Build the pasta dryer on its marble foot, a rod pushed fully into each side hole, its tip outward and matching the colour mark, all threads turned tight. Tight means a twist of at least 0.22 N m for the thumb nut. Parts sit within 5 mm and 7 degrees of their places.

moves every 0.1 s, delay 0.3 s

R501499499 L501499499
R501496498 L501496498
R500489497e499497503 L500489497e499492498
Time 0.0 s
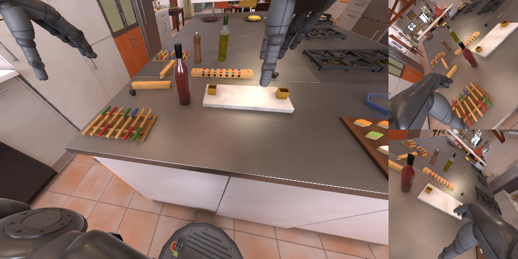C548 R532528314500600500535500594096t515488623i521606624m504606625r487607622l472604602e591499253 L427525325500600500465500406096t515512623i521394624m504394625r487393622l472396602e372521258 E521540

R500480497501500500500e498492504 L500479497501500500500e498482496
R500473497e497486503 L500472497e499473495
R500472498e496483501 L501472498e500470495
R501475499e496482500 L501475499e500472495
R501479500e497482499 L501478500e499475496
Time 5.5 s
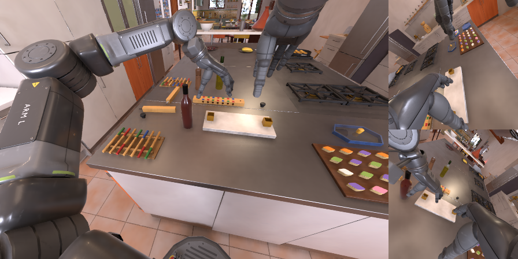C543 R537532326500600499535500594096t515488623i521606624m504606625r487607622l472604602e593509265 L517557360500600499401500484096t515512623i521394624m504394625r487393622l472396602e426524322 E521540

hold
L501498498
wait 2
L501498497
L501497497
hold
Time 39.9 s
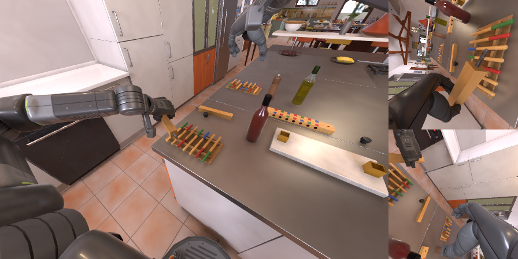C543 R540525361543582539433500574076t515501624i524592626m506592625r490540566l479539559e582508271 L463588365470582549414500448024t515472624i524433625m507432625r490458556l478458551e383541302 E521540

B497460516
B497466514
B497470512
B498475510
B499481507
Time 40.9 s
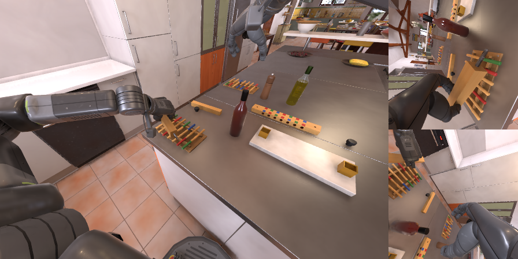C543 R540525361542582539433499574076t515501624i524592626m506592625r490540566l479539559e584508270 L463588365470582549414500448024t515472624i524433625m507432625r490458556l478458551e384541299 E521540

hold
hold
R502487498 L509492495500498497500
R500475498 L516485492500494493500
R499467498 L528475487499490488500
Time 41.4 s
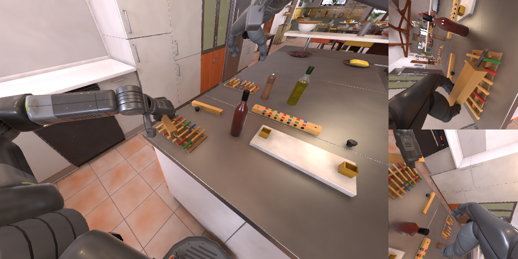C543 R540525361543582539433500574076t515501624i524592626m506592625r490540566l479539559e585508269 L463589364470582549414500448024t515472624i524433625m507432625r490458556l478458551e385541299 E521540

R500470498 L539466483499487483500
R501479498 L547460480498484480500e527473519
L549459478498483479500e532470519
L550458478498483479500e536469518
L550458478498483478500e539470516
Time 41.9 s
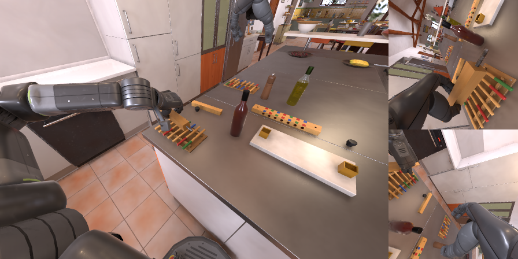C543 R540513361542582539433500574076t515501624i524592626m506592625r490540566l479539559e581505269 L476578359480587544425515436024t515472624i524433625m507432625r490458556l478458551e390536303 E521540

L550462480498483478500e544470515
L552467482498482478500e550472515
L556478487498483479500e558478516
L562488493498483478500t503477492i499512496m498512495e565485516
L565495497499483478500e569492515
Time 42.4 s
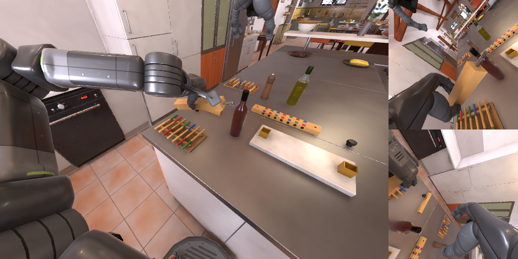C543 R540513361543582539433500574076t515501624i524592626m506592625r490540566l479539559e579504269 L502559349501592538457535417024t515472624i524433625m507432625r490458556l478458551e409521312 E521540

L565499498499483478500e571498511
L566499497498483478500e573503507
L565499497498483478500t503475491i499513496e572507502
L565499497499483478500e572511497
L565500497499483478500e572515491
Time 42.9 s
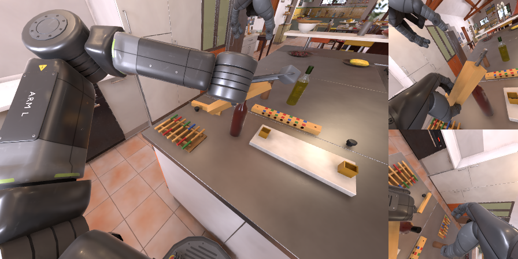C543 R540513361543582539433500574076t515501624i524592626m506592625r490540566l479539559e578504269 L534555347524589539498541409024t516472624i524433625m505433624r490458556l478458551e441513320 E521540

L566500497499483478500e570522487
L564501498499483478500e568533485
L554508504498483478500e558541486
L542517513498483478500e548543486
L524529526499483478500e531546492
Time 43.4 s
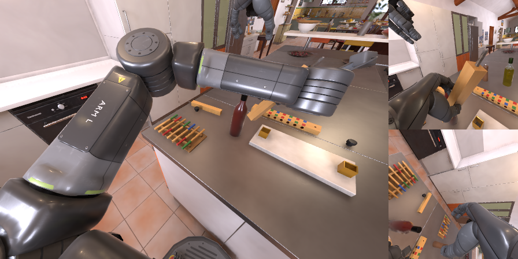C543 R539513361543582539433500574076t515501624i524592626m506592625r490540566l479539559e578504269 L568555347543577547539531413024t516472624i525433625m505433624r490458556l478458551e477520318 E521540

L509539535499484479500e518549499
L500543535499487482500e509544502
L497541528500490487500e504542501
L497529516500494493500e502531500
L498517506500498497500e501518500
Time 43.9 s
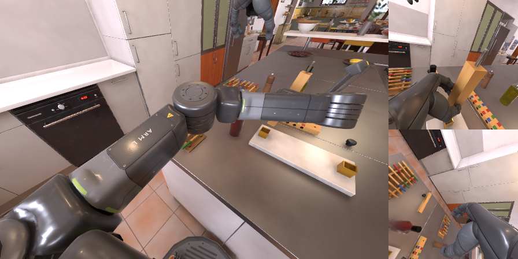C543 R539513361542582539433499574076t515501624i524592626m506592625r490540566l479539559e578504269 L584571360553560560572505431024t516472624i525433625m505433624r490458556l478458551e499546313 E521540

L499505500
L498501499
Lt502475491i498513496m500512496
hold
hold
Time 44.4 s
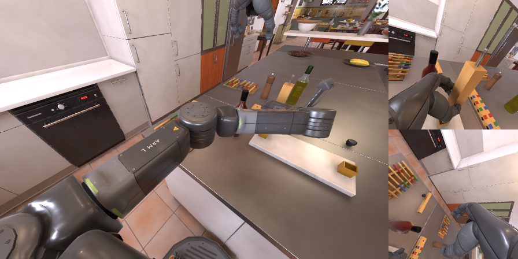C543 R539513361542582539433499574076t515501624i524592626m506592625r490540566l479539559e578504269 L584579364554556563575501434024t516472624i525433625m505433624r490458556l478458551e500555312 E521540

hold
hold
R497498499 L498498499
R496498499 L498498500
R497499499
hold
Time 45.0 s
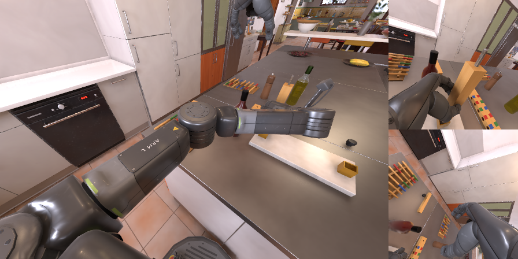C543 R539513361542582539433499574076t515501624i524592626m506592625r490540566l479539559e578504269 L584579364554556563575501434024t515472624i524433625m505433625r490458556l478458551e500555313 E521540

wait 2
L498499499
L497501499499500500500t502476492
L497503500498500500500
L498504500
L499504500
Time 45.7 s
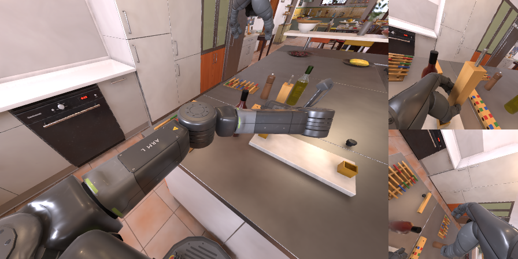C543 R539513361542582539433499574076t515501624i524592626m506592625r490540566l479539559e578504269 L584579365554556563575501434024t515472624i524433625m505433625r490458556l478458551e500555313 E521540

L499504499
L499504498
L499505498
L499505499
L499505499
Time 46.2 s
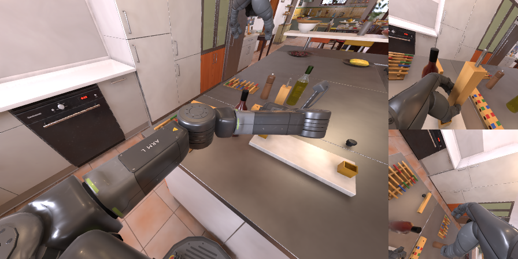C543 R539513361542582539433499574076t515501624i524592626m506592625r490540566l479539559e578504269 L583582365554558561575500434024t515472624i524433625m505433625r490458556l478458551e499556313 E521540

L499504499
L499504499
L498505499
L498505499
L499504500
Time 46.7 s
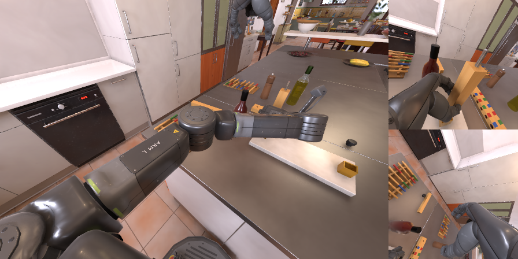C543 R539513361542582539433499574076t515501624i524592626m506592625r490540566l479539559e578504269 L583585365554558562575500434024t515472624i524433625m505433625r490458556l478458551e499558313 E521540

L499504500
L499504499e500508499
L499505499t502476492i498513496m500511496e500509499
L499505499e500507499
L499504499e500505499
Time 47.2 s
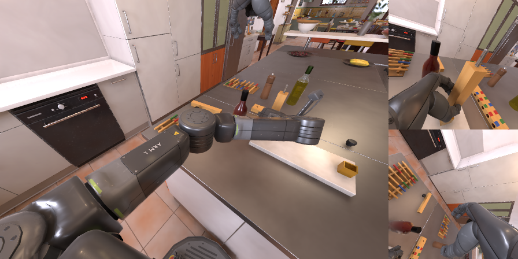C543 R539513361542582539433499574076t515501624i524592626m506592625r490540566l479539559e578504269 L583588365554558562575500434024t515472624i524433625m505433625r490458556l478458551e499560313 E521540

L499504499
L499503499
L499502499
L499499500
hold
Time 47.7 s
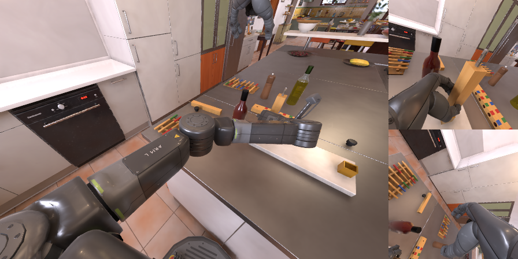C543 R539513361542582539433499574076t515501624i524592626m506592625r490540566l479539559e578504269 L583591365554557562575500434024t515472624i524433625m506433625r490458556l478458551e499563312 E521540

Lt501475491
L499499499
hold
hold
Lt501479493i498512497m500510497
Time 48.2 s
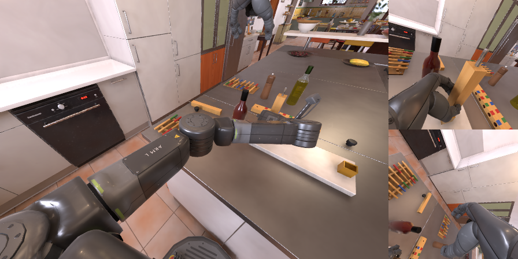C543 R539513361542582539433499574076t515501624i524592626m506592625r490540566l479539559e578504270 L583591365554558562575500434024t515472624i524433625m506433625r490458556l478458551e499563312 E521540

Lt500491498i499505499m500504499
Lt500501500i500499500m500499500
Lt500501500
Lt500501500i500498500m500498500
Lt500502500i500498500m500498500
Lt500505500i500496500m500496500
Lt500509500i500492500m500493500r500502503l500501501
Li500494500r500502506l500502505
Ll500501504
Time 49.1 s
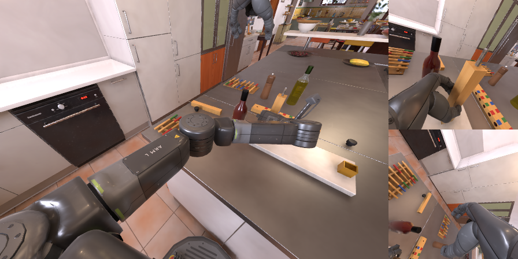C543 R539513361542582539433499574076t515501624i524592626m506592625r490540566l479539559e578504269 L583591365554558561575500434031t515475624i524430625m506430625r490458556l478458551e499563312 E521540

Ll501501506
Lr500500502
Lr500500502l501501504
Lr500500502l500500502
Lr500500502
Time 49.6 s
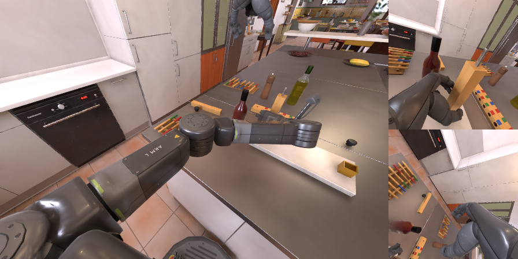C543 R539513361542582539433499574076t515501624i524592626m506592625r490540566l479539559e578504269 L583591365554558561575500434045t515484624i524423625m506423625r490460562l478461557e499563312 E521540

Lr500500502
L498498499
L496496496
L492492492
L485485485500500501500
L478479480500502502500
L466476476500507505500
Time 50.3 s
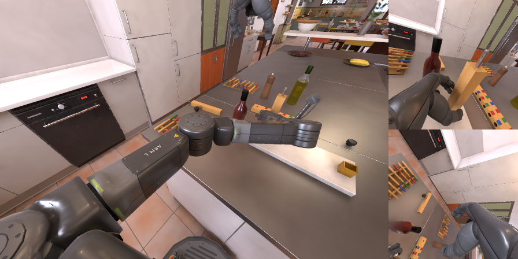C543 R539513361542582539433499574076t515501624i524592626m506592625r490540566l479539559e578504269 L583590364554558561575500434046t515484624i524423625m506423625r490460566l478461560e499563313 E521540

L455474475500513509500e451484529
L445473475500519513500e440478530
L439473475500523516500e433475526
L437474477500525517500e428476520
L438474479500525517500e424475513
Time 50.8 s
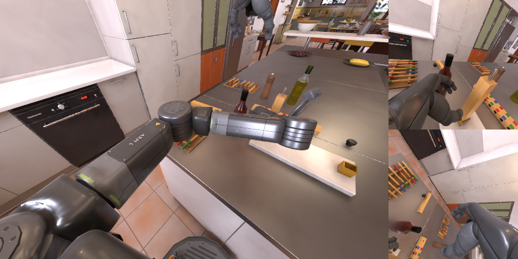C543 R539513361542582539433499574076t515501624i524592626m506592625r490540566l479539559e578504269 L567580353556562555566506426046t515484624i524423625m506423625r490460566l478461560e485559322 E521540

L437473486500525518500
L436472493500525518500
L435471500500526518500
L435471503500526517500e413486477
L436471505500525517500
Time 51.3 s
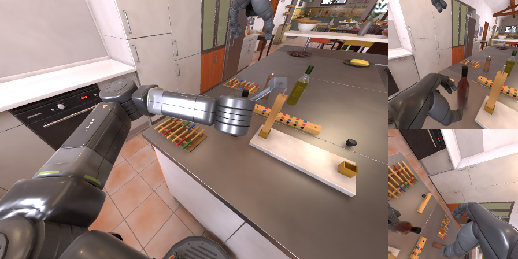C543 R539513361542582539433499574076t515501624i524592626m506592625r490540566l479539559e578504269 L533566343553580529521521405046t515484624i524423625m506423625r490460566l478461560e440545330 E521540

L437471505500525517500
L440473510500525518500
L441471517501525517500
L444473524501525517500
L445474530500526517500
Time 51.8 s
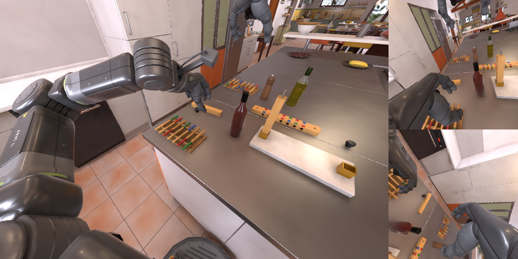C542 R539514361543582539433500574076t515501624i524592626m506592625r490540566l479539559e579504270 L504555345537592511477520405046t515484624i524423625m506423625r490460566l478461560e408542320 E521540

L447476532500526518500
L449476531501524517500
L461481523501519513500
L473486515501514509500
L486492507501508506500
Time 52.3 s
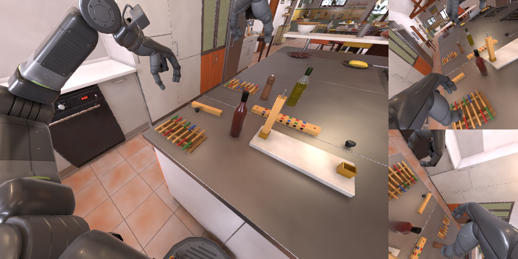C543 R540514362543582539433500574076t515501624i524592626m506592625r490540566l479539559e579505270 L474543358511599500435507424046t515484624i524423625m506423625r490460566l478461560e396542311 E521540

L495496502
hold
hold
hold
hold
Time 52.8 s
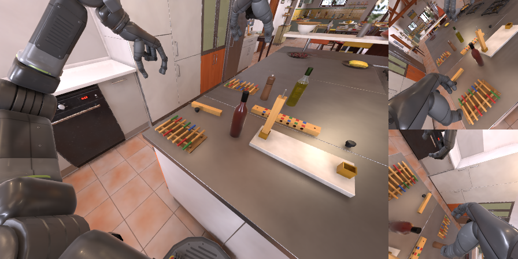C543 R540514361543582539433500574076t515501624i524592626m506592625r490540566l479539559e579505270 L464538364500600500423500437046t515484624i524423625m506423625r490460566l478461560e399539312 E521540

hold
L502499498
L503499498
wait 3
B500500497
B500500487
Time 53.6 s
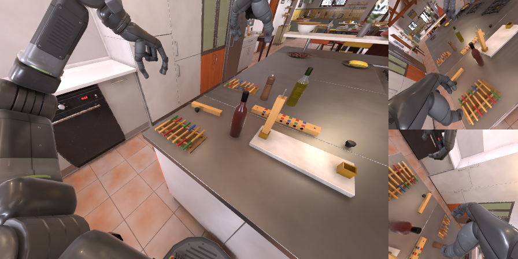C543 R539514361543582539433500574076t515501624i524592626m506592625r490540566l479539559e579505270 L464538364500600500423500436046t515484624i524423625m506423625r490460566l478461560e399539313 E521540

B500500472
B500500457
B500501446
B500501438
B499501430
B499500426
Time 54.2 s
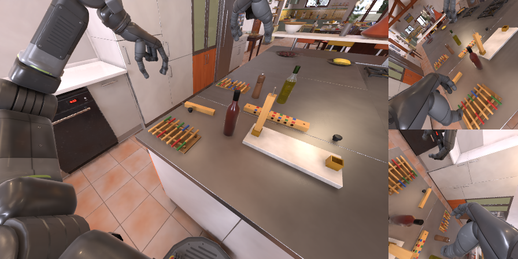C543 R540514361543582539433500574076t515501624i524592626m506592625r490540566l479539559e580505270 L464538364500600500423500436046t515484624i524423625m506423625r490460566l478461560e400539313 E521540

B500500426
B500501430
B500501436
B500500445
B500500456
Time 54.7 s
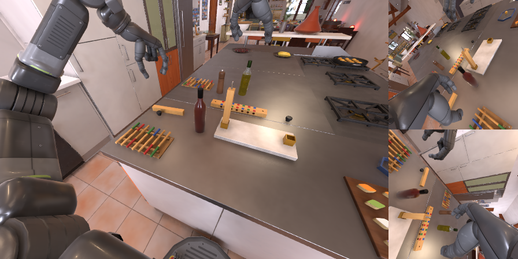C543 R540514361543582539433500574076t515501624i524592626m506592625r490540566l479539559e580505270 L464538364500600500423500436046t515484624i524423625m506423625r490460566l478461560e399539313 E521540

B499500470
B500500485
hold
hold
hold
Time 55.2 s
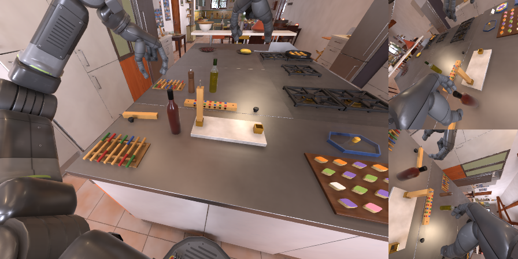C543 R539514361542582539433500574076t515501624i524592626m506592625r490540566l479539559e579505269 L464539364500600500423499436046t515484624i524423625m506423625r490460566l478461560e399539312 E521540

hold
hold
L494505500500498501500
L484513503500494502500
L469525508500489504500
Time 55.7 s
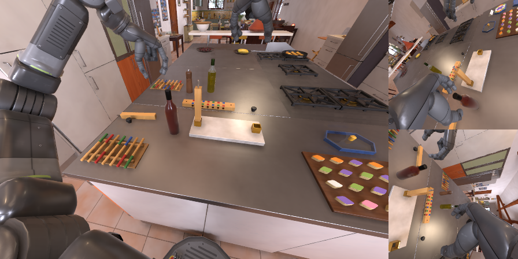C543 R539514361543582539433500574076t515501624i524592626m506592625r490540566l479539559e579505269 L464539364500600500423500436046t515484624i524423625m506423625r490460566l478461560e399539313 E521540

L458533511501486505500
L451540514500484506500
L451541515500484506500
L455543519500483507500
L460544525501483507500
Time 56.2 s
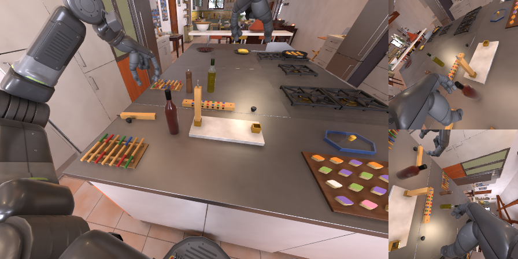C543 R539514361543582539433500574076t515501624i524592626m506592625r490540566l479539559e579505270 L453548368495600499432496427046t515484624i524423625m506423625r490460566l478461560e392544308 E521540

L464545531501483507500
L468546536501483507500
L471546537503485509500e504506505
L472548538505488512500
L472546537507491514500
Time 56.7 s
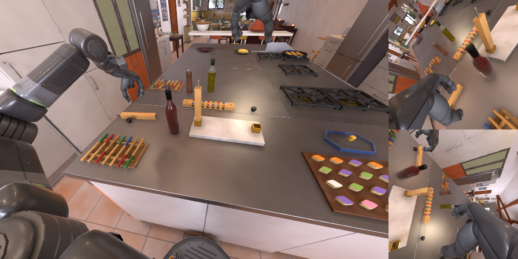C542 R540514361543582539433500574076t515501624i524592626m506592625r490540566l479539559e580505270 L430571379485599496457490410046t515484624i524423625m506423625r490460566l478461560e386551301 E521540

L473547538508491515500
L479543538508492515500
L489538539508492515500
L509526539508492515500
L526514536508493514500
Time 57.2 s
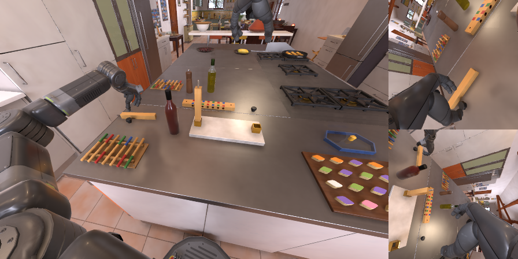C543 R540514361543582539433500574076t515501624i524592626m506592625r490540566l479539559e580505270 L414595398466594499479491403046t515484624i524423625m506423625r490460566l478461560e390555306 E521540

R501499498 L531504528506495510500e542503526
L524500517504497507500
L514497508
hold
hold
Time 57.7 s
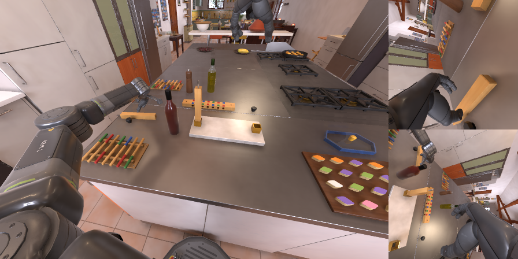C543 R540514361543582539433500574076t515501624i524592626m506592625r490540566l479539559e579504269 L418607417444583503493499400046t515484624i524423625m506423625r490460566l478461560e410560321 E521540

L501498499
hold
B500503503
B498511514
B496523529
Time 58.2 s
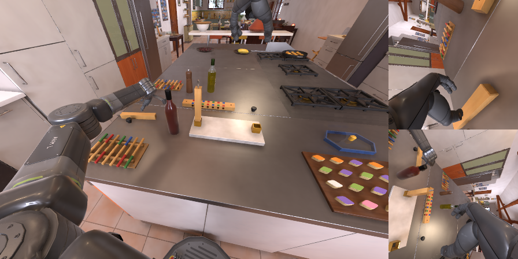C543 R539514361543582539433500574076t515501624i524592626m506592625r490540566l479539559e579504269 L420607419443582503494500400046t515484624i524423625m506423625r490460566l478461560e412560322 E521540

B493534543
B491543554
B490549561
B489552566
B489551565
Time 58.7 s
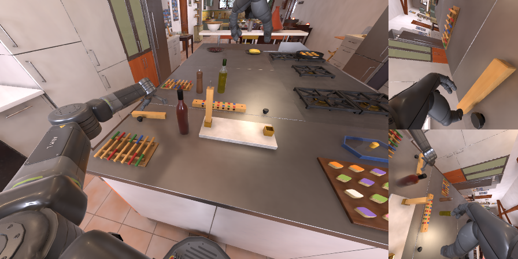C543 R539514361542582539433499574076t515501624i524592626m506592625r490540566l479539559e577504270 L419606419442581504494500400046t515484624i524423625m506423625r490460566l478461560e409560322 E521540

B490548561
B491542553
B493532541
B496522529
B499510514
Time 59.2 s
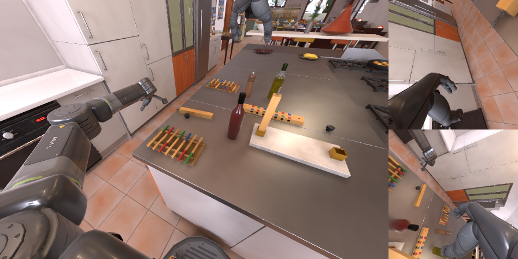C543 R539514361543582539433500574076t515501624i524592626m506592625r490540566l479539559e580504269 L420607419443582503494500400046t515484624i524423625m506423625r490460566l478461560e412560321 E521540

B502506509
B508513519
L498499500500499500500 B515525537
B521536552
L491506504 B524543561
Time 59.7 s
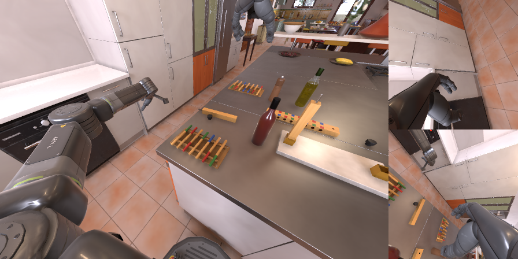C542 R541514361542582539433499575076t515501624i524592626m506592625r490540566l479539559e579505272 L421606420442582504494500400046t515484624i524423625m506423625r490460566l478461560e410560323 E521540

B526547567
B525547568
L503494495 B524544564
B520537554
B515527540
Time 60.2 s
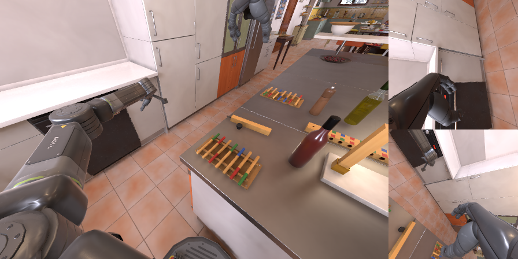C543 R539514362543582538433500574076t515501624i524592626m506592625r490540566l479539559e579504269 L419608419443582503495500400046t515484624i524423625m506423625r490460566l478461560e413560321 E521540

B509516524
B504506510
hold
hold
hold
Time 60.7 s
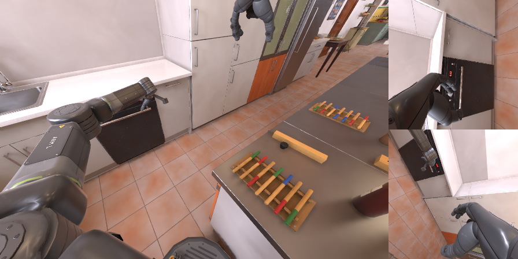C543 R540514360543582538433500574076t515501624i524592626m506592625r490540566l479539559e582504267 L421608418443582503494500400046t515484624i524423625m506423625r490460566l478461560e413560321 E521540

hold
hold
hold
hold
hold
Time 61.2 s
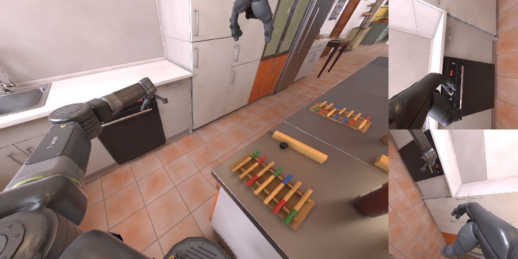C543 R539514361542582539433499574076t515501624i524592626m506592625r490540566l479539559e579504270 L420607419443582503495500400046t515484624i524423625m506423625r490460566l478461560e412560323 E521540

hold
hold
R506507498500504500500t500503500i500497500m500496500
R515517497500509500500t500509500i500492500m500490500
R529531496500515500500t500511500i500489500m500488500
